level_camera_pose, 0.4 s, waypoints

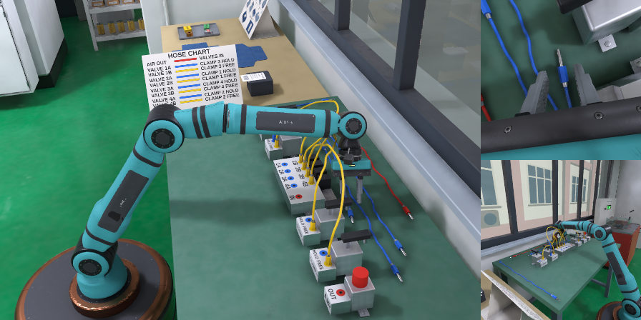R 274 939 1164, -2 89 -45, -100 0 3, 35. Base. Camera 1001, -4 55 83, 100 7 0
R568735541498589455400500503035 B500500500

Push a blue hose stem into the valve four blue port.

R568738541499589455400500502025
